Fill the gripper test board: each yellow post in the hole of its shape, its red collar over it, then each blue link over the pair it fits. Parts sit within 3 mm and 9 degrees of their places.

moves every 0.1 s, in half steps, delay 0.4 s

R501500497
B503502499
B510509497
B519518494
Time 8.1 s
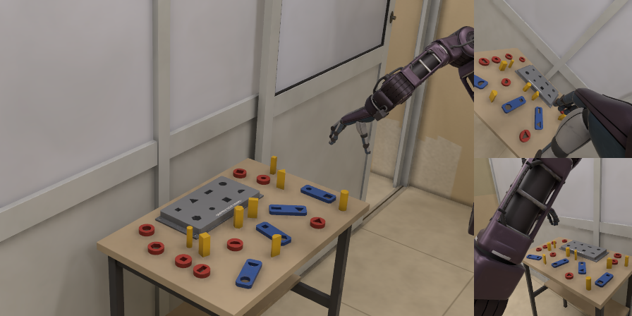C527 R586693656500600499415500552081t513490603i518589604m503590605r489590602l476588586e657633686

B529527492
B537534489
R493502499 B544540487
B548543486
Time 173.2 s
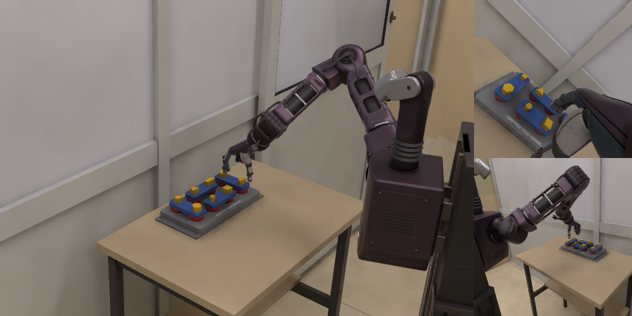C527 R516729680500600501420500560069t513498605i520580606m506580605r492534554l482533549e587649689

hold
hold
hold
hold
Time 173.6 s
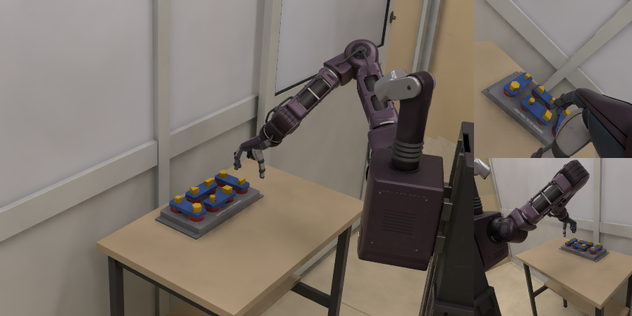C527 R522725675501600501420500560069t513498605i520580606m506580605r492534555l482533550e592646689

hold
hold
hold
hold
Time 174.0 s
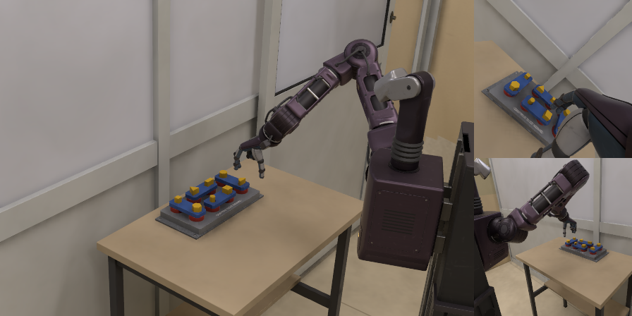C527 R522725675501600501420500560069t513498605i520580606m506580605r492534555l482533550e592646689

hold
hold
hold
hold
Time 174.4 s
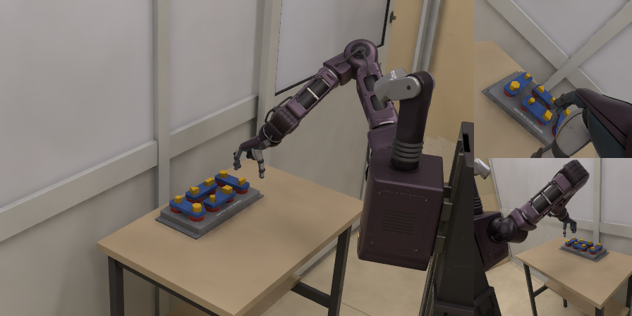C527 R522725675501600501420500560069t513498605i520580606m506580605r492534555l482533550e592646689

done
